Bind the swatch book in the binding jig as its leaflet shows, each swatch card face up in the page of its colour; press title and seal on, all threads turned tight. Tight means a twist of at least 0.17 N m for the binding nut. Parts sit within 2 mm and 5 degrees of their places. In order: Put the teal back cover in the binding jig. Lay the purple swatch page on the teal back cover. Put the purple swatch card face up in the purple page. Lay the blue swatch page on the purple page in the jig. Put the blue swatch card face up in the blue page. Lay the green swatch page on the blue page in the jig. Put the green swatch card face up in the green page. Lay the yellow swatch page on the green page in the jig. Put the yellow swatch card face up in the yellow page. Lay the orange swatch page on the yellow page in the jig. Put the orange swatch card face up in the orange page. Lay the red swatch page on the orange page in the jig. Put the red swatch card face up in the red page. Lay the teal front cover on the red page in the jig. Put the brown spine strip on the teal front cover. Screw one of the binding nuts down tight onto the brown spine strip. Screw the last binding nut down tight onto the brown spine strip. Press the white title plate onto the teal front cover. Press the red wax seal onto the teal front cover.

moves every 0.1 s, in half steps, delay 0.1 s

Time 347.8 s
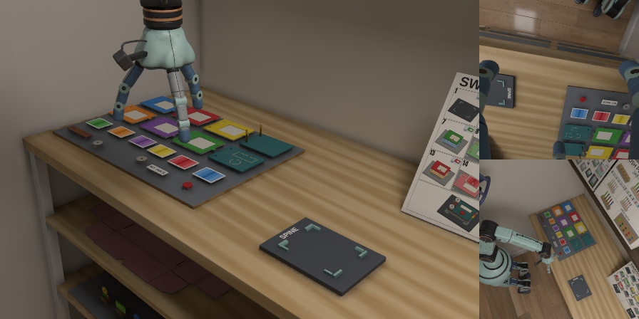C526 R472584458499600500457500590142t500418647i571541647m429541647e399478440

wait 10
B503500505
B510501518
B518503535
B526505550
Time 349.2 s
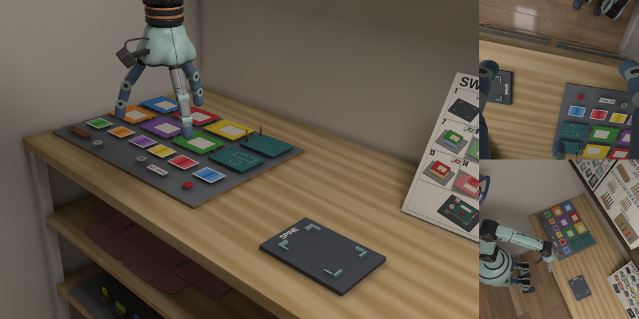C526 R473583462499600500454500589142t500418647i571541647m429541647e400478442

B532507560
B535507565
B534507563
B530506558
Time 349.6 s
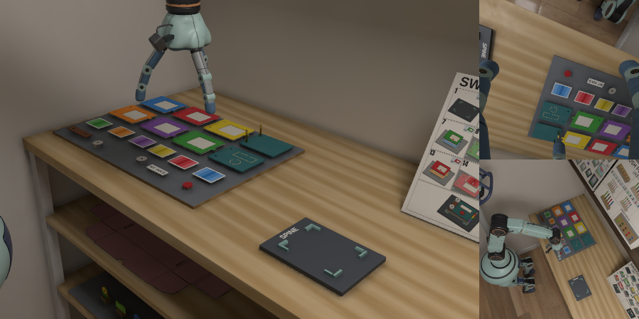C526 R477584490499600500438500579142t500418647i571541647m429541647e409478455

B524504545
B516503530
B506501513
hold
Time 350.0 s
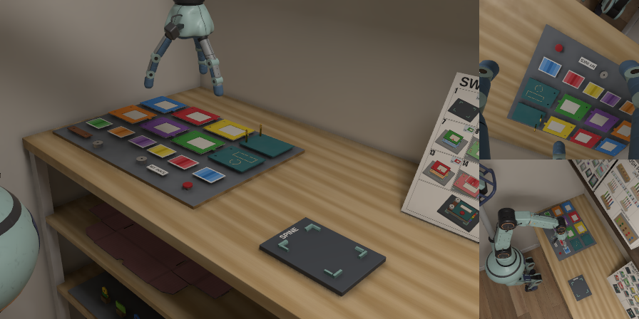C526 R477584508499600499429500570142t500418647i571541647m429541647e414478467

hold
hold
hold
hold
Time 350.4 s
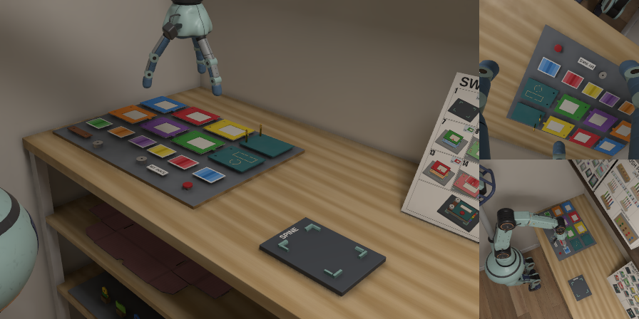C526 R477584507499600500429500571142t500418647i571541647m429541647e414478466

hold
hold
R510508509500504500500t500511500i491495500m509495500
R521518520502508499500t500512500i490494500m510494500
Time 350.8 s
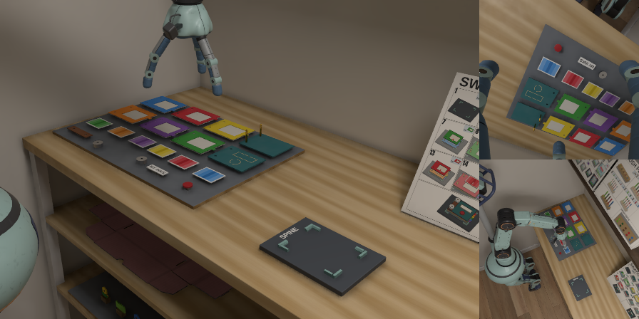C526 R477584507499600500429500571142t500418647i571541647m429541647e414478467

R530528533502510499500t500511500i490495500m510495500
R540534542502514499500t500507499i491495499m509495499
R549542549503518497500t500506500i491495500m509495500
R556548554505520497500t500505500i491494500m509494500
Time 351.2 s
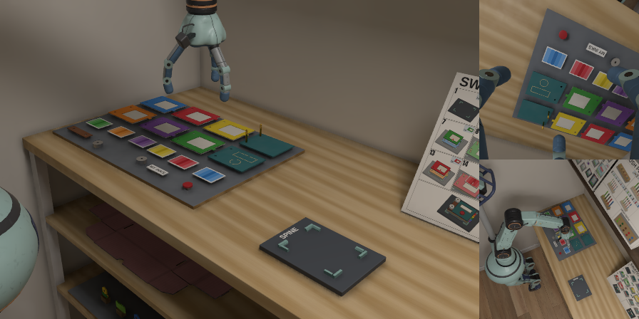C526 R485590515500600501436499577118t500432647i557533647m443533647e421482472

R557552557505520497500t500506500i490494500m510494500
R557554557505520495500t500507500i490494500m510494500
R557556557505520495500t500508500i490494500m510494500
R555556556505520495500t500508500i490494499m510494499
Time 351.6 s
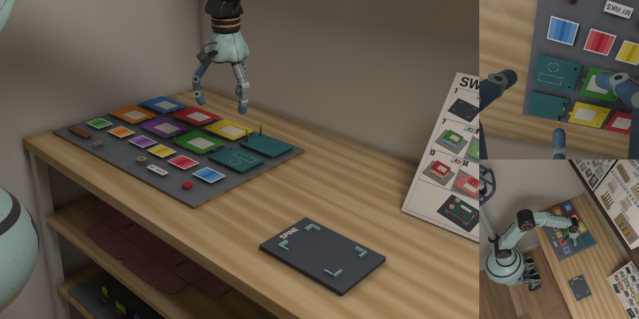C526 R497602528502600504449498586095t500440647i546526647m454526647e434492482

R555556556505520495500t500508500i490494495m510494495
R554556554505520495500t500508500i490494491m510494491
R548552546505518497500t500509500i494497494m506497494
R541546540505514497500t500511496i496498494m504498494
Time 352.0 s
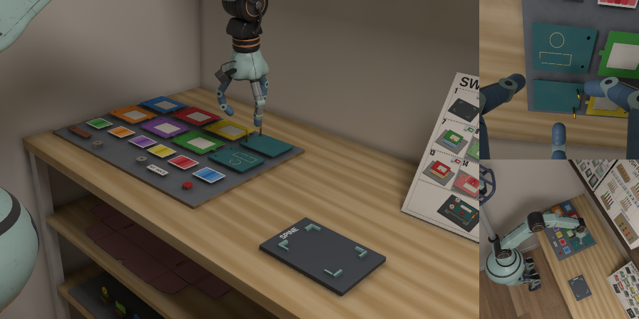C526 R509614540505600506462497593069t500450647i533519641m467519641e445506491

R533536532503510497500t500512492
R523524523503508497500t500510494i497499499m503499499
R511512511t500509500i488493494m512493494
Rt500501499i500500499m500500499
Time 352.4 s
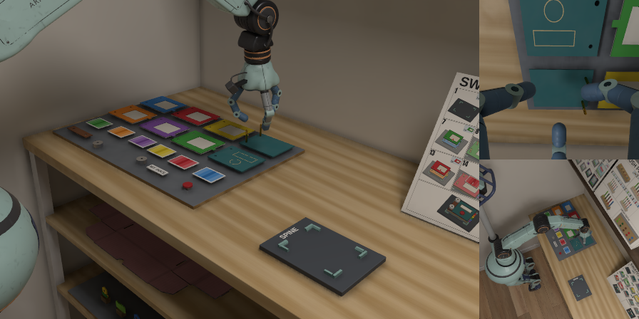C526 R515621546507600507469495595055t500463640i530518637m470518637e450516496

Rt500503497i498498499m502498499
Rt500498496i506503502m494503502
hold
Rt500499498i503502501m497502501
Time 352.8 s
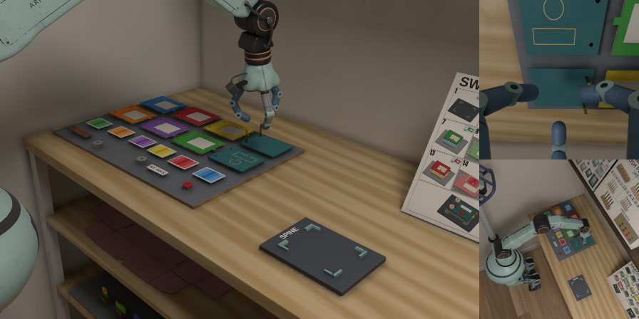C526 R515621546507599508469495595050t500466638i528516636m472516636e450517496

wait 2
Rm496502504
Rm491506503
Rm490506503
Rm490506503
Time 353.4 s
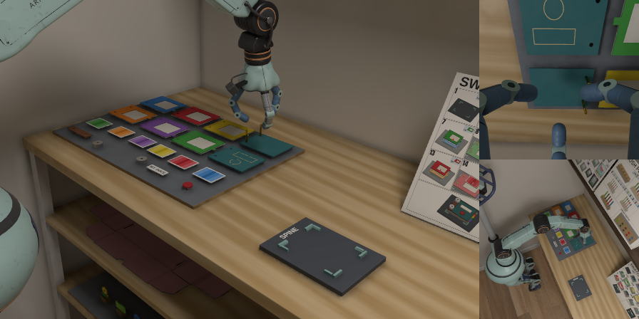C526 R515621546507599508469495595056t500465637i530517637m466519639e450517496

Rm492504503
Rm494503502
Rm494503502
Rm494503502
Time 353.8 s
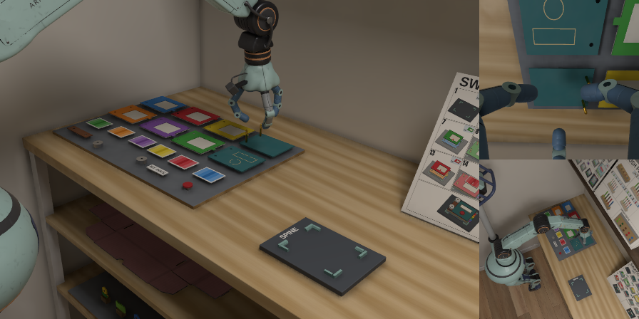C526 R515621546507599508469495595064t500465636i530517637m456525643e450517496

Rm495503502
Rm495503502
Rm495503501
Rm495503501
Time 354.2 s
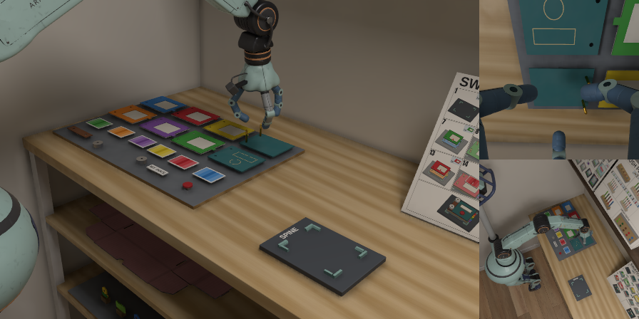C526 R515621546507599508469495595069t500465636i530517637m450529645e450517496

R500502500m494503501
R499514502m495503501
R498528501500502500500m495503501
R496542501498502499500m495503500
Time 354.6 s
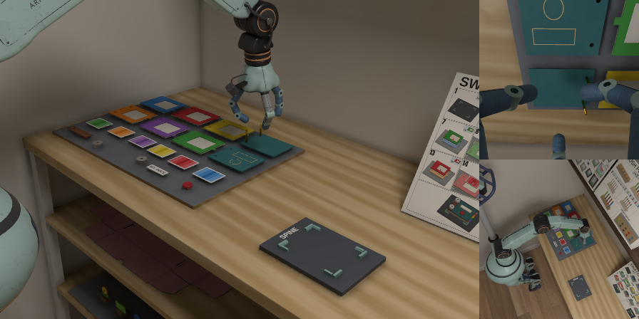C526 R515623547507599508469495595075t500465636i530517637m443533646e451517496

R494554500m494504500
R494556500m494504500
R496552501m495503500
R498538501m494503499
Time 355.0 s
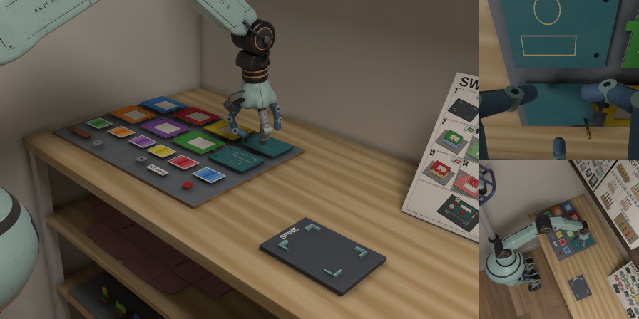C526 R514634547507600506470496595080t500465636i530517637m436537646e452522498

R498528499m494503499
R500516500m494503499
R500512500m495503499
Rm495504498
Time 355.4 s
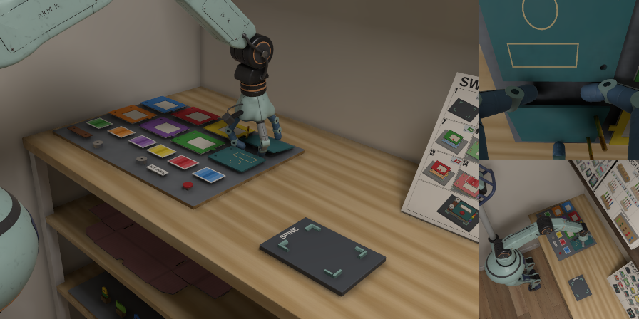C526 R513640547507600507470496595085t500465636i530517637m429541645e454526499

Rm495504498
hold
Rm498501499
Rm505496503
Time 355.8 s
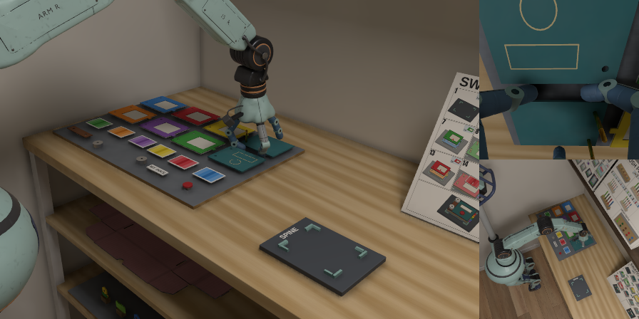C526 R513641547507600507470496595091t500465636i530517637m422546643e454526500

Rm507495503
Rm507496503
Rm506497502
Rm504498501
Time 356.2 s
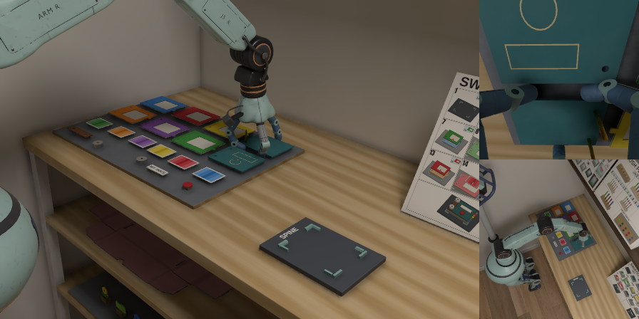C526 R513641547507600507470496595086t500465636i530517637m428541646e454526500

Rm505497501
Rm506497501
Rm507496501
Rm508495502
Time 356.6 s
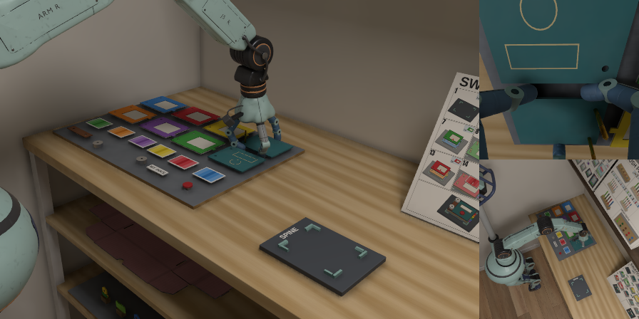C526 R513641547507600507470496595084t500465637i531517637m431540646e454526500

Rm509494503
Rm509494504
Rm509493505
Rm508494505
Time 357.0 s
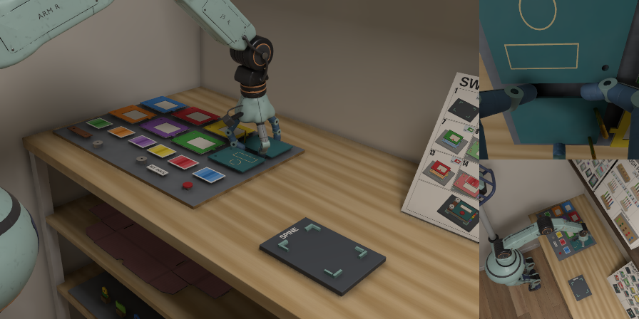C526 R513641547507600507470496595084t500464637i531517637m432539646e454526500

R500498500
R501484498
R501466496
R504448486
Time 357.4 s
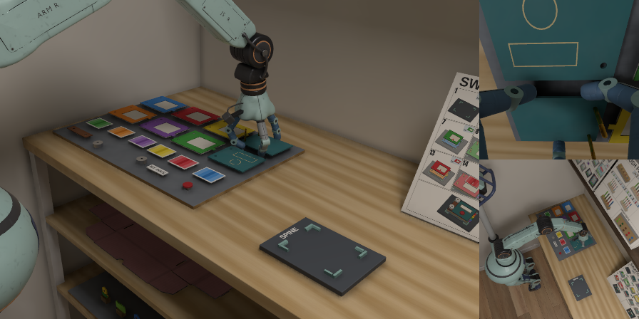C526 R514638547507599507470496595084t500464637i532517637m432539648e453525499

R506438471498502499500
R510448441
R515466415
R517484401
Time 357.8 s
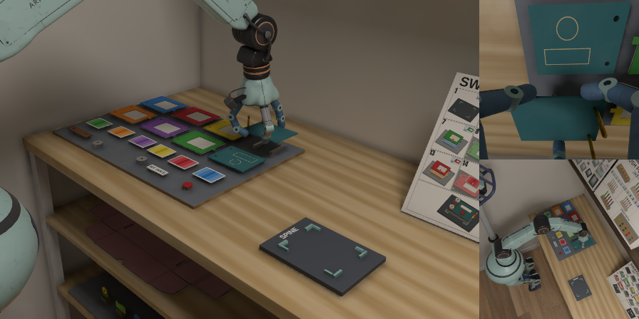C526 R515627537508599506471497596084t500464637i532516637m432539648e451516494

R518494397499502502500
R518500397
R518500395
R518500397
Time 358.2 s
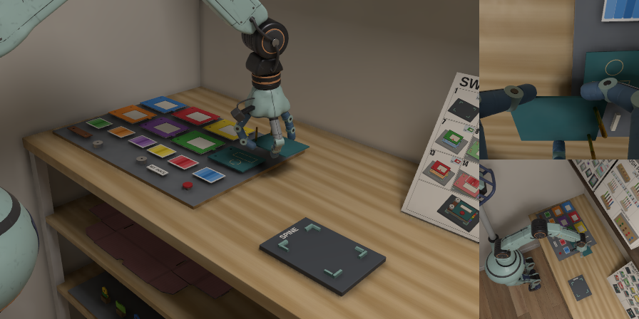C526 R519626515507600507472496596084t500464637i532516637m432539648e453509483

R520498398498502499500
R520500398
R518500397
R517500399500502500500
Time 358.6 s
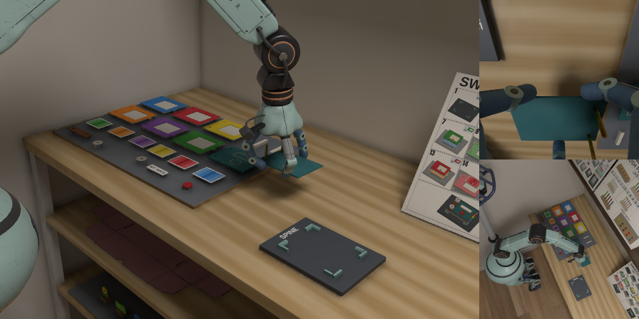C526 R524626492507600506473496596084t500464637i532516637m432539648e455506473

R518500397
R518500397
R518500397
R518500397498502499500
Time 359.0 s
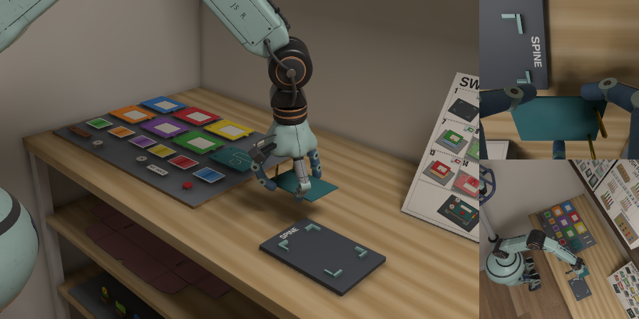C526 R528626469507599507473495596084t500464637i532516637m432539648e458505462

R517500399
R515500407
R513500421
R510500441500502500500
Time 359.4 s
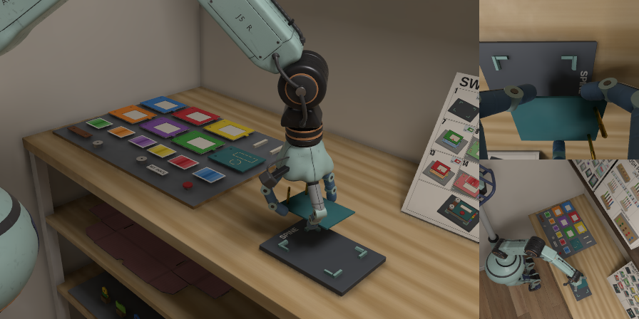C526 R532626448508599507474496596084t500464637i532516637m432539648e460507452

R508500456
R504500476
R502500494498500499500
R500500500
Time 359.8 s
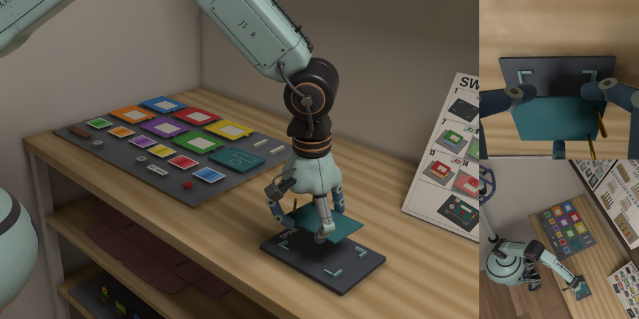C526 R533626440508599507475495597084t500464637i532516637m432539648e462508446

hold
hold
R502514501
R503530503502500499500
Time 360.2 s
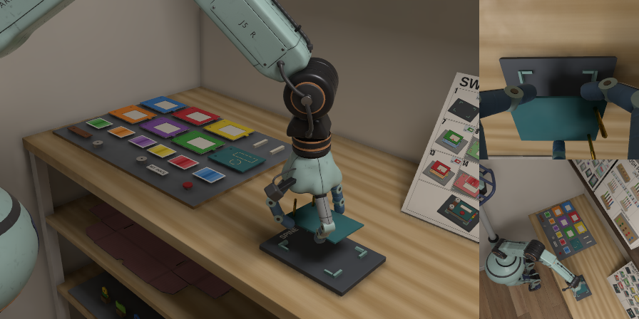C526 R533626440508600506475496597084t500464637i532516637m432539648e462508447

R503544503505500497500
R502550501505500495500
R502544501
R502530501
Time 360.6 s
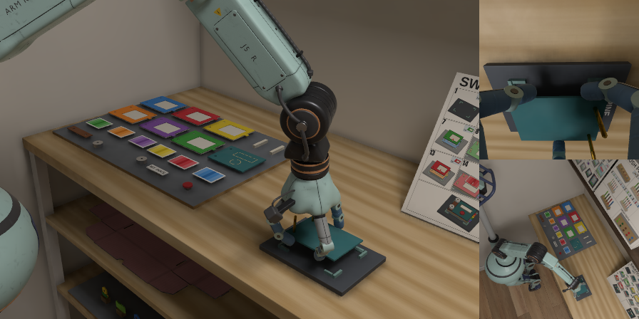C526 R534636441510599509475494597084t500464637i532516637m433539648e465513446

R502518501
R500510500
hold
hold
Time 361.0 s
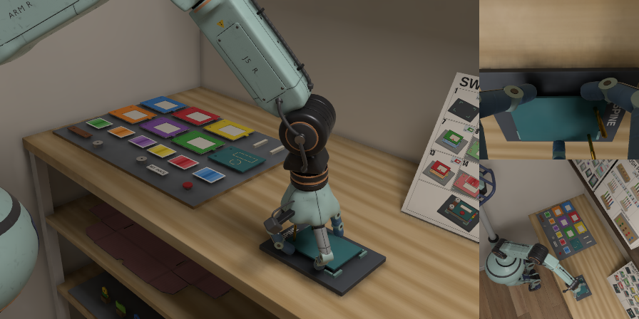C526 R534639441510599509475494597084t500464637i532516637m433539648e467516446

R500500500
hold
Rm494503498
Rm492505497
Rm491505496
Rm492505496
Rm497502499
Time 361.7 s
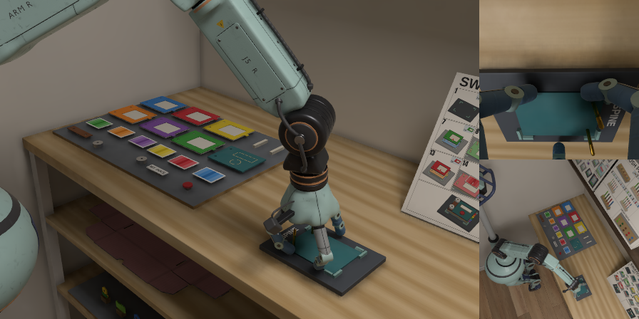C526 R534639441510599509475494597088t500465637i531517637m426543646e467516446

Rm500500501
hold
Rm501499500
hold
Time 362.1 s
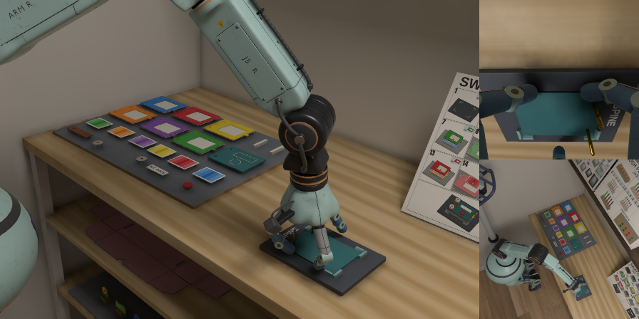C526 R534639441510599509475494597090t500465636i531517637m423544645e467516446

Rm500500499
Rm501500500
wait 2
R498498499
R497494497
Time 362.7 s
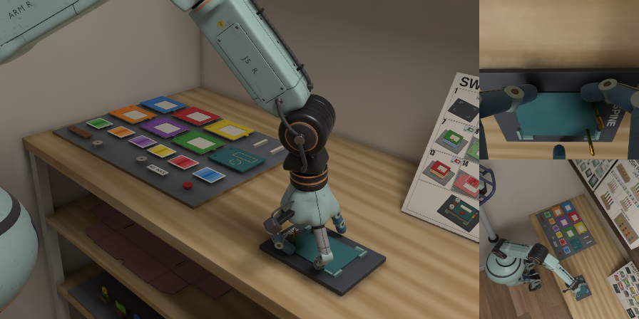C526 R534639441510599509475494597089t500465636i531517637m424544645e467516446

R497488497
R499484498
R500484500m499500499
R500488500
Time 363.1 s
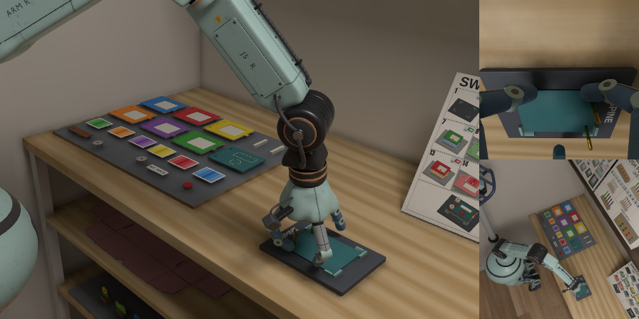C526 R534637440510599509475494597089t500465636i530517637m425544645e466514445

R500494500
hold
hold
R500482500
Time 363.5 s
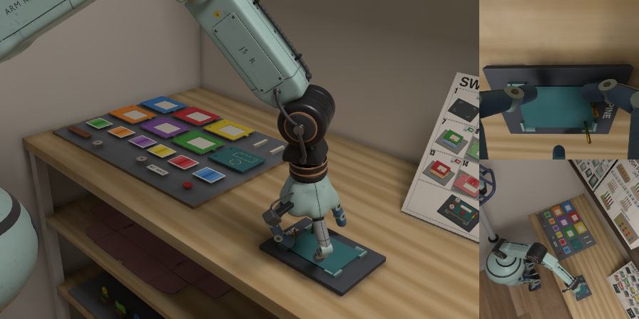C526 R534635440510599509475494597089t500465636i530517637m424544644e465513445

R497464503
R489454518
R478456535
R463472560
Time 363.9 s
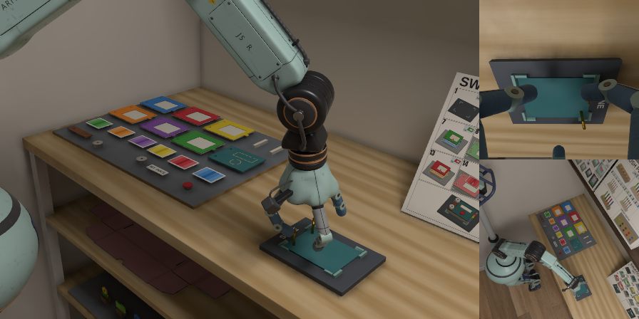C526 R532629442510599509475494597089t500465636i530517637m424544644e462509447

R449492580
R445500589
R444500591501498502500
R445500589
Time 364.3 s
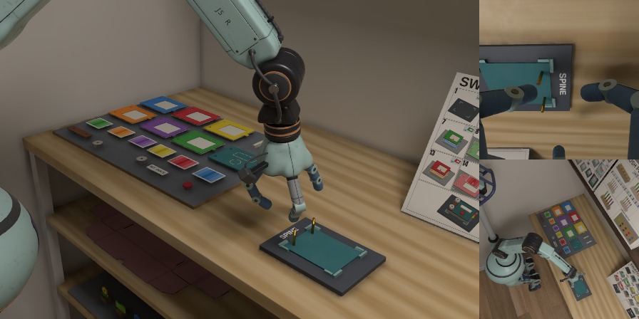C526 R522625458510599509475494597089t500465636i530517637m424544644e455501455

R445500589
R443500588499500502500
R443500588
R445502589501498502500
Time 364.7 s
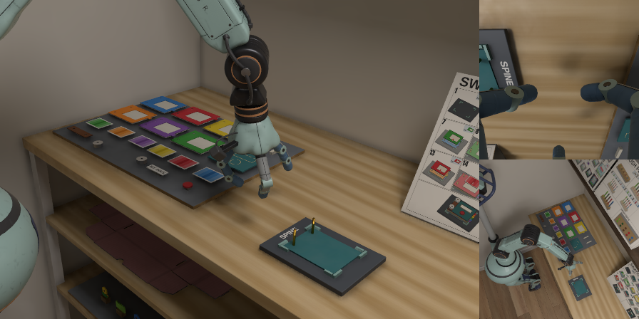C526 R510625477509599508474494596089t500465636i530517637m424544644e448496465

R445504589
R445504589
R444504591499498502500
R443504588
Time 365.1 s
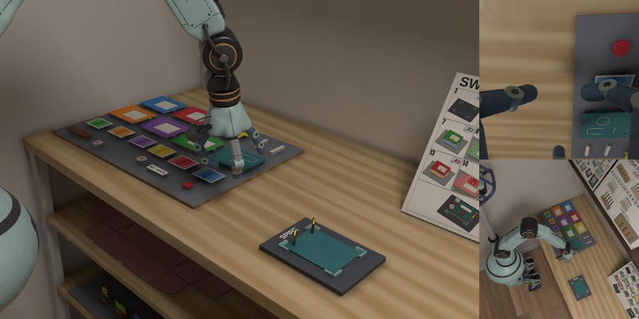C526 R497626496509599508473494596089t500465636i530517637m424544644e442494474

R445506589501500502500
R445506589
R444506591501498502500
R445506589
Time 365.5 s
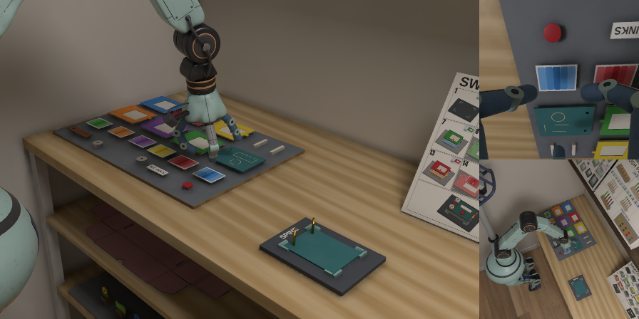C526 R484627516508599508473495596089t500465636i530517637m424544644e437495483

R443508588
R443508588501500502500
R444508591501498502500
R445508589
